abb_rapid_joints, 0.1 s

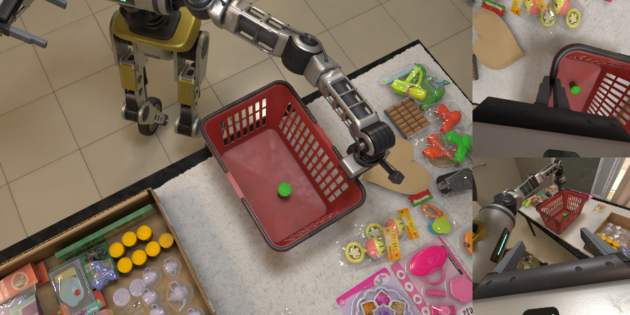R joints 67 30 -13 127 -66 89 -3, 279 -55 506, -4 89 -45, 99 10 11, 110. L joints 68 77 -45 39 -112 95 4, 344 725 243, 6 6 -100, 72 -69 0, 9. Torso joints 431. Camera 731 509 1241, -33 -9 -94, -28 96 0
T_ROB_R: MoveAbsJ [67.1,29.8,-13.1,126.9,-66.5,89.1,-2.8], vmax, fine, tool0;
T_ROB_R: g_MoveTo 110.0;
T_ROB_L: MoveAbsJ [67.8,76.7,-44.8,38.9,-111.9,95.2,4.2], vmax, fine, tool0;
T_ROB_L: g_MoveTo 9.4;
Set_torso [431.3];

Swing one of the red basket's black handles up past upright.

T_ROB_R: MoveAbsJ [67.3,29.7,-13.2,127.0,-66.5,89.0,-2.6], vmax, fine, tool0;
T_ROB_L: MoveAbsJ [64.2,79.3,-44.3,43.2,-108.8,93.2,6.4], vmax, fine, tool0;
T_ROB_L: g_MoveTo 6.6;
